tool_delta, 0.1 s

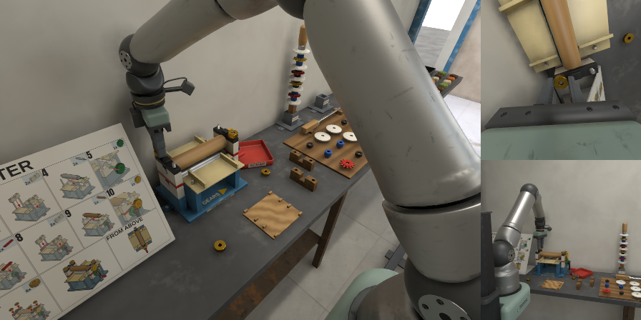R -190 394 540, 0 100 0, 49 0 -87, 27. Base. Camera 569, 1 62 78, 100 -2 0

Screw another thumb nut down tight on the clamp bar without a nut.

R499500500500500517473 B500500500
